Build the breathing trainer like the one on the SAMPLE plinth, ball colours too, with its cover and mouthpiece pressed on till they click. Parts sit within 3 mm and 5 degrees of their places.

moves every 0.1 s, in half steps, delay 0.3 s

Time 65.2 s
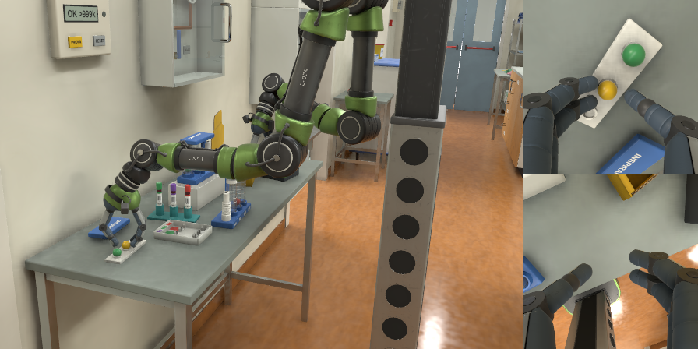C517 R501614689501599513560489579039t500472645i512527646m488527646e573576640 L414641566500600501403500477027t500523645i512479646m488480646e513574545

Lt500496500i500505500m500505500
Li500505500m500505500
Lt500501500i500501500m500502500
L502494499t500498499i500502499m500502499
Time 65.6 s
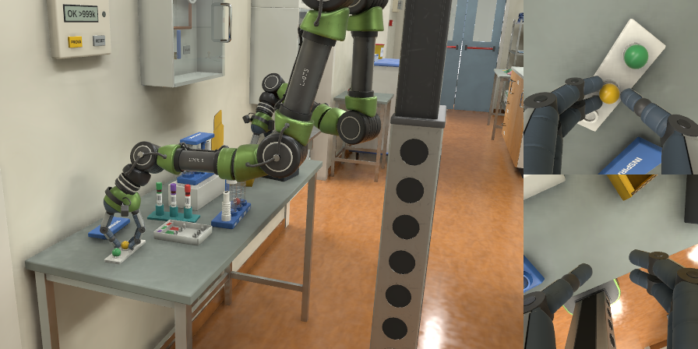C517 R501614689501599513560489579039t500472645i512527646m488527646e573576640 L414642566500600501403500477017t500519645i512484646m488485647e513574545

L502484499t500494498i500504498m500504498
L511470509500502500500t500491497i500506498m500505498
L529456526m500505498
L551450547500504500500i500506498m500506498
L572450567500506500500
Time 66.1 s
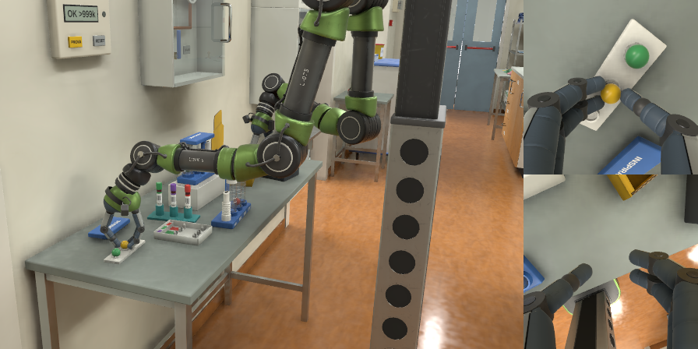C517 R501614689501599513560489579039t500472645i512527646m488527646e573576640 L414641566500600501403500477015t500518645i512486646m488487647e513574545

L587454581500508500500
L594458588499508498500
L597458588499508498500
L597460588500508500500
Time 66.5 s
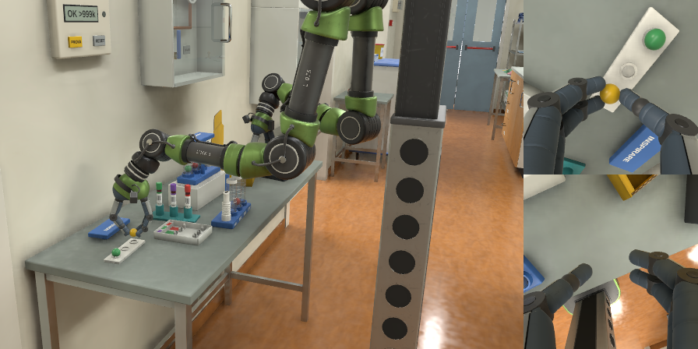C517 R501614689501599513560489579039t500472645i512527646m488527646e573576640 L420634572500600501402500478013t500517645i512486646m488487646e518575545

L596456587502508499500
L596452584502508499500
L598448583502508499500
L598446580502508499500
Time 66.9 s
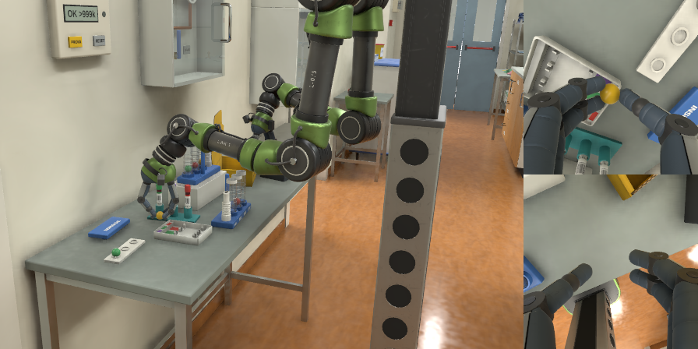C517 R501614689501599513560489579039t500472645i512527646m488527646e573576640 L435627586499600500401499483013t500517645i512486646m488487646e526576544

L597446581502508499500
L597446581500508497500
L596450584499508498500
L595452585499508498500
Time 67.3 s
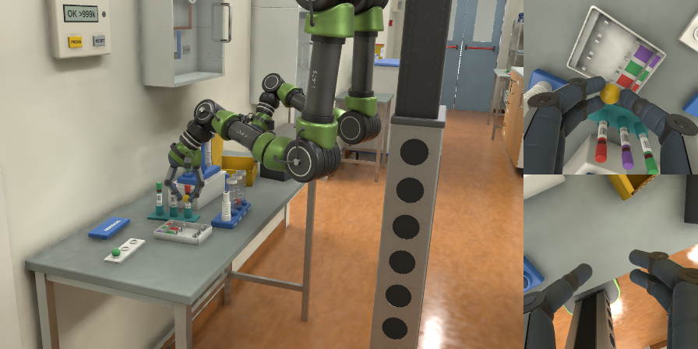C517 R501614689501599513560489579039t500472645i512527646m488527646e573576640 L451619600499600500401499488013t500517645i512486646m488487646e530576543

L589462581
L581478573502504499500
L564496555502504499500
L542512534
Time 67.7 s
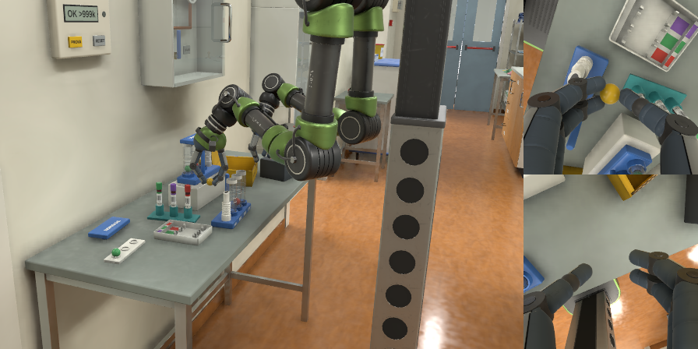C517 R501614689501599513560489579039t500472645i512527646m488527646e573576640 L466611614499600500400499492013t500517645i512486646m488487646e530576545

L523518518
hold
hold
hold
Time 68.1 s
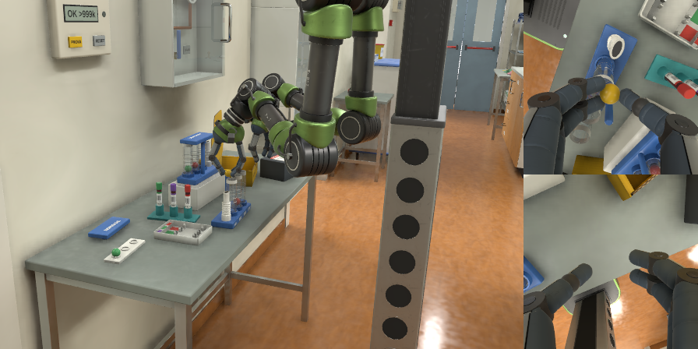C517 R501614690501599513560489579039t500472645i512527646m488527646e573576640 L477609624499600500400499494013t500517645i512486646m488487646e529576549

hold
Lt500495498i500505498m500504498
Lt500498499i500502499m500502499
Lt500501500i500499500m500499500
Lt500502500i500498500m500498500
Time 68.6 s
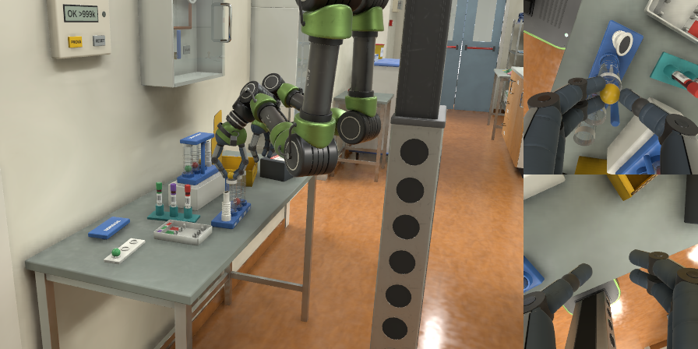C517 R501614690501599513560489579039t500472645i512527646m488527646e573576640 L478611625500600500400500495013t500517645i512486646m488487646e529576549

Lt500503500i500496500m500496500
Lt500504500i500495500m500495500
Lt500511500i500488500m500487500
Lt500508500
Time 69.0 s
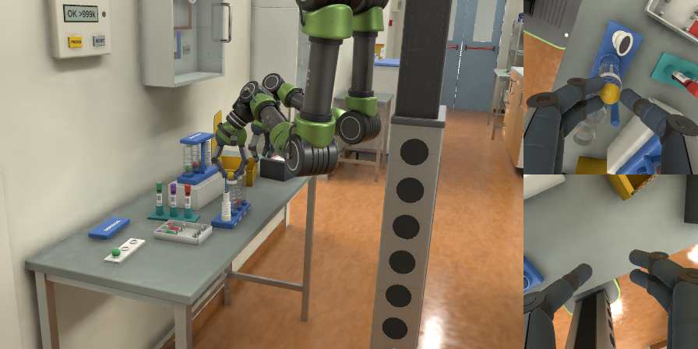C517 R501614690501599513560489579039t500472645i512527646m488527646e573576640 L478611625500600500400500495016t500518645i512485647m488486646e529576549

Lt500506501
hold
hold
hold
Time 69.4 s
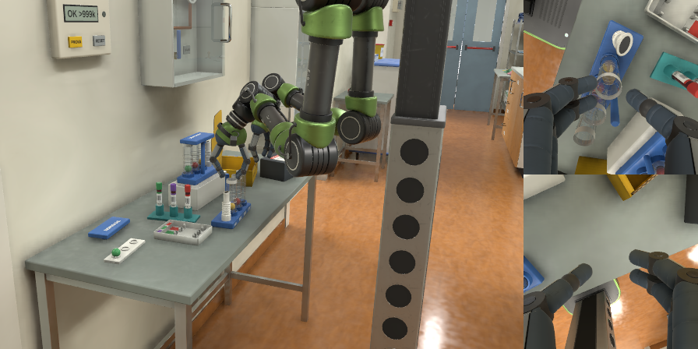C517 R501614690501599513560489579039t500472645i512527646m488527646e573576640 L478611625500600500400500495034t500527645i512476647m488476646e529576549

L500498497
L498490494
L491482487
L472482468
L449488445
L428502423
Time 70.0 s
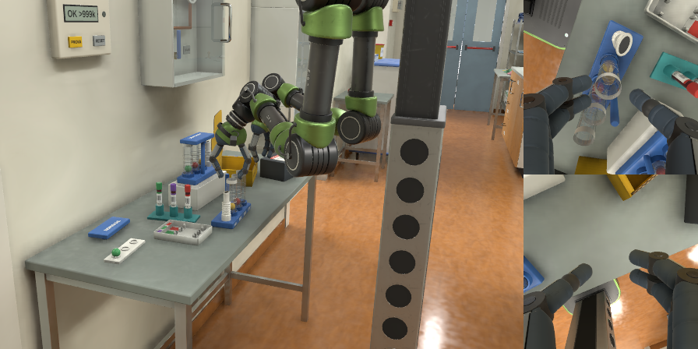C517 R501614690501599513560489579039t500472645i512527646m488527646e573576640 L478611625500600500400500495040t500529646i512472647m488472646e529576549

L416512410
L411522402500496500500
L407528399500492500500
L407532399498488501500
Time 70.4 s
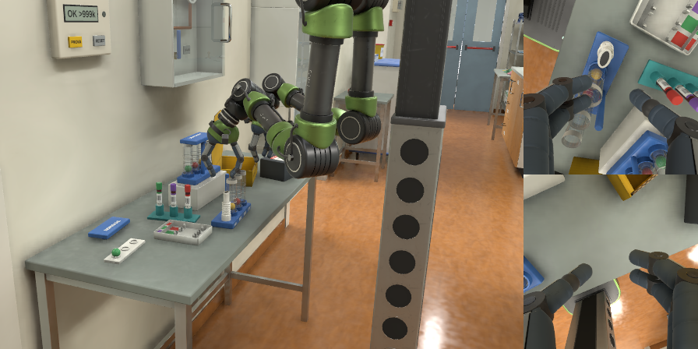C517 R501614690501599513560489579039t500472645i512527646m488527646e573576640 L471609618500600500400500495040t500529646i512472647m488472646e529576546

L406534402500488503500
L409538403500486503500
L406538402500486503500
L408540401498486501500
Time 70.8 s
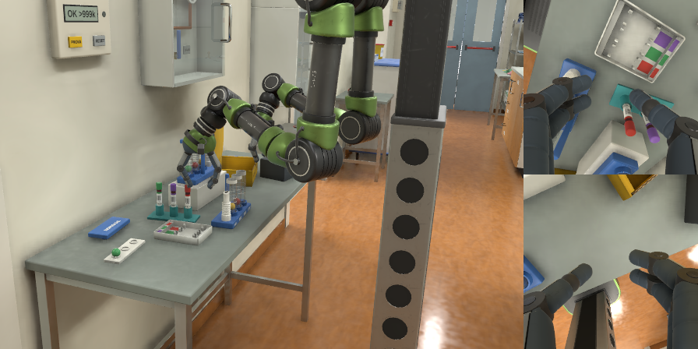C517 R501614689501599513560489579039t500472645i512527646m488527646e573576640 L456613603501600501400501491040t500529646i512472647m488472646e531576542

L408540401498486501500
L409540403500488500500
L409538400498490501500
L411538399500492503500
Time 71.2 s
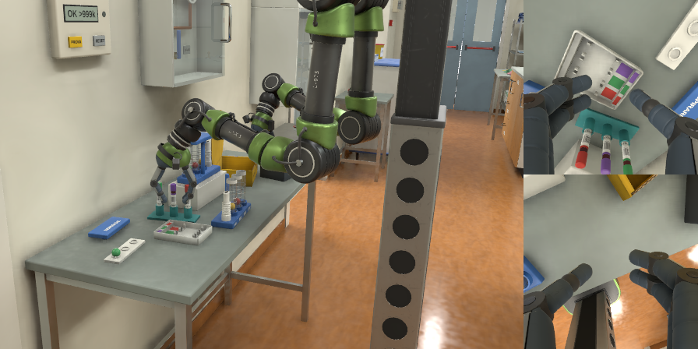C517 R501614689501599513560489579039t500472645i512527646m488527646e573576640 L441619587501600500401501484040t500529646i512472647m488472646e529576542

L414538399500496503500
L421538406
L431538417
L448534437
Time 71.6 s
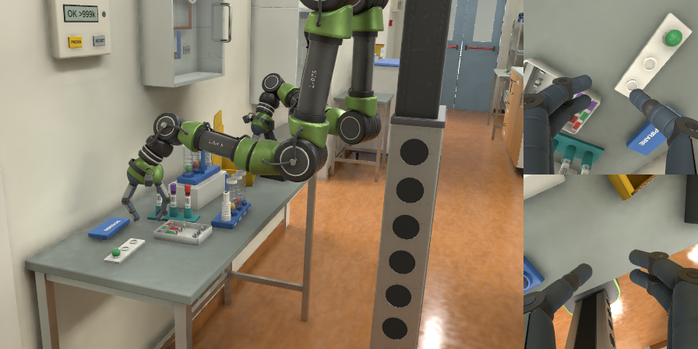C517 R501614689501599513560489579039t500472645i512527646m488527646e573576640 L426626571501600500403501478040t500529646i512472647m488472646e523576543

L467528457
L484518477
hold
hold
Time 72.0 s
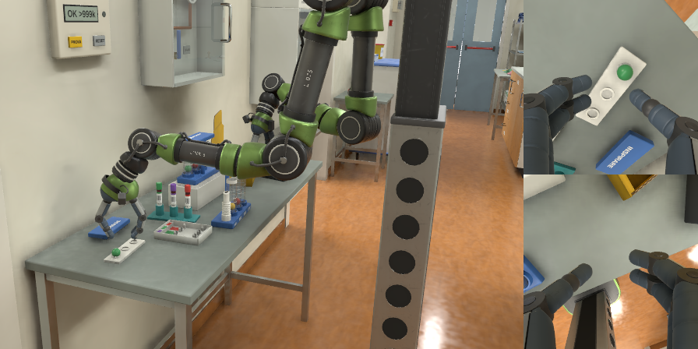C517 R501614689501599513560489579039t500472645i512527646m488527646e573576640 L414633557501600501403501477040t500529646i512472647m488472646e515575543

hold
hold
L497510500t500494500i500505500m500505500
L493522500
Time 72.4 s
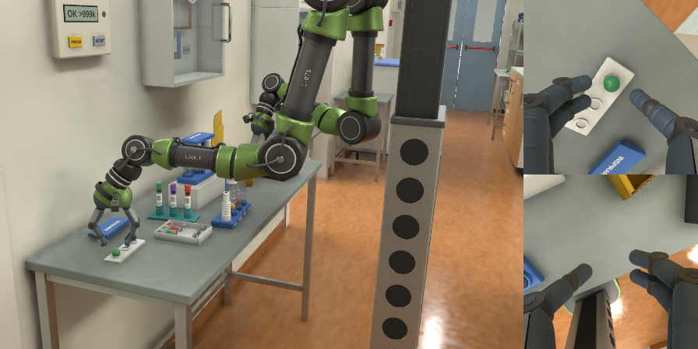C517 R501614689501599513560489579039t500472645i512527646m488527646e573576640 L411635554500600500403500477040t500529646i512472647m488472646e514574543

L493532500t500494500i500505500
L497534500t500494500i500505500m500505500
L500528500t500494500i500505500m500505500
L502520499t500494500i500505500
Lt500494500i500505500m500505500
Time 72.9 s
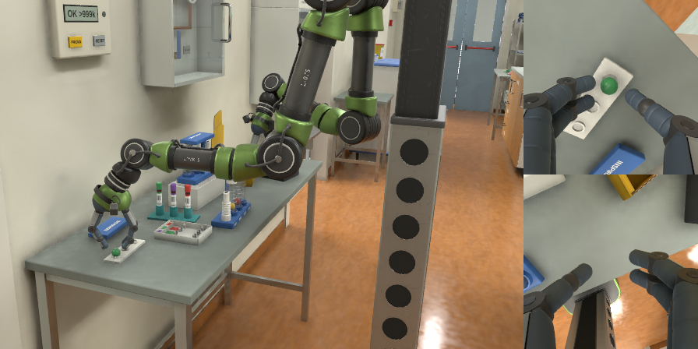C517 R501614689501599513560489579039t500472645i512527646m488527646e573576640 L410638554500600500403500477030t500523646i512476647m488476646e512574543

Lt500494500i500505500m500505500
Lt500494500i500505500
Lt500500499i500500499m500502500
Lt500496498i500503499m500502499
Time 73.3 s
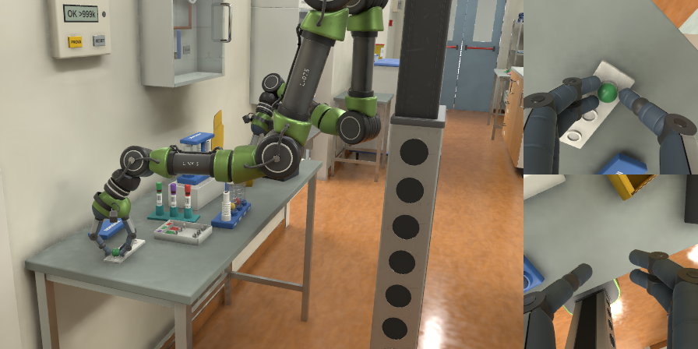C517 R501614689501599513560489579039t500472645i512527646m488527646e573576640 L410642554500600500403500477018t500517646i512482647m488481646e512574543

Lt500493496i500505498m500505498
L503492500t500490496i500507498m500506498
L503480500m500506498
L512466514i500507498
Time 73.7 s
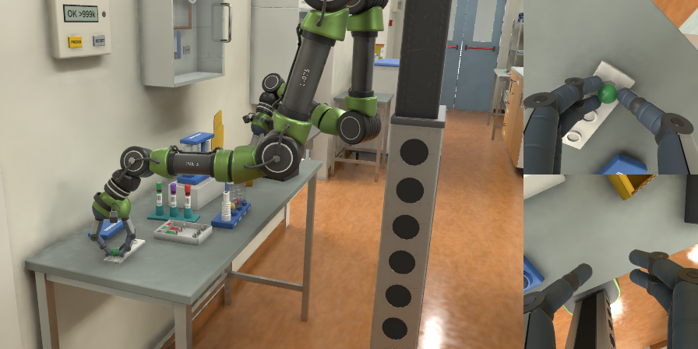C517 R501614689501599513560489579039t500472645i512527646m488527646e573576640 L410642554500600500403500477015t500515646i512483647m488483647e512574543

L530456535500502500500
L553452561500504500500m500507498
L572450584500508500500
L584454597500510500500
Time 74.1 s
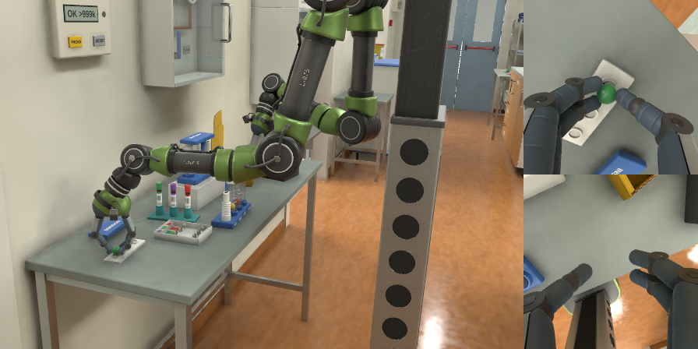C517 R501614689501599513560489579039t500472645i512527646m488527646e573576640 L410640555500600500403500477013t500513645i512483646m488483646e512574543

L588456604500512500500
L590458606500514500500
L589460608500514497500
L589458608500514497500
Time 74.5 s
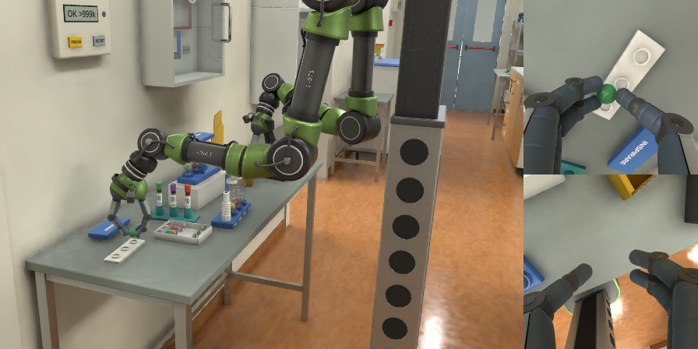C517 R501614689501599513560489579039t500472645i512527646m488527646e573576640 L420632567500600500402500480013t500513645i512483647m488483646e520576544

L589458608502512499500
L588456610502512499500
L586456608502512499500
L586454608502514499500
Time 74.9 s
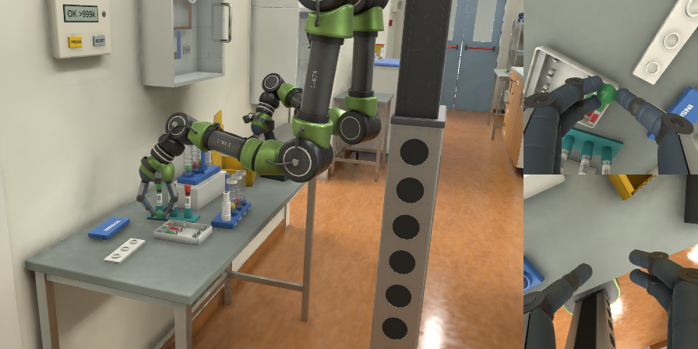C517 R501614689501599513560489579039t500472645i512527646m488527646e573576640 L434625584500600499401500488013t500513645i512483647m488483646e527576543

L586454608502514499500t500493498
L588456610502514499500
L588458610500512500500
L588458610500512500500
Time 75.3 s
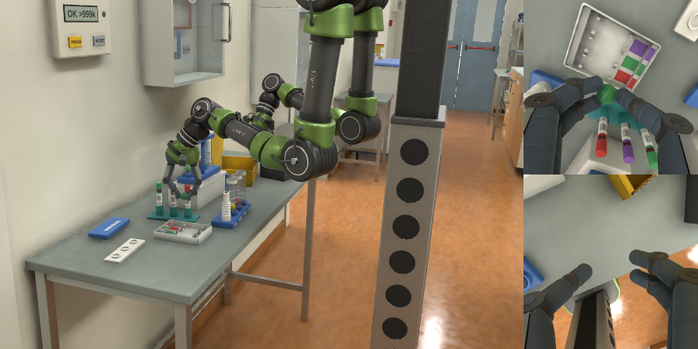C517 R501614689501599513560489579039t500472645i512527646m488527646e573576640 L448618602500600500400500495013t500513645i512483647m488483646e528576544

L589460608499512498500
L589464611500514497500
L589468611502512499500
L586482603502512499500
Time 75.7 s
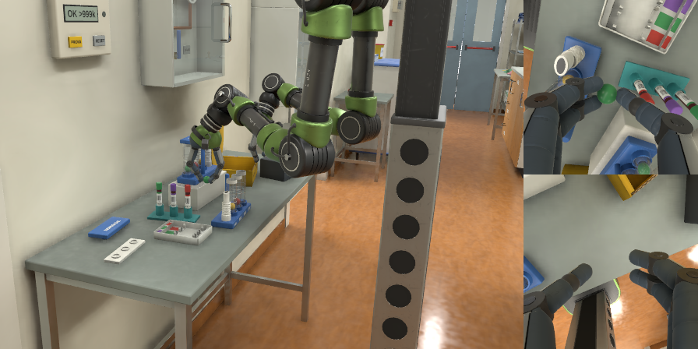C517 R501614689501599513560489579039t500472645i512527646m488527646e573576640 L462612620499600500400499502013t500514645i512484646m488484646e527576550

L578500592
L560518570
L538530544
L518528519
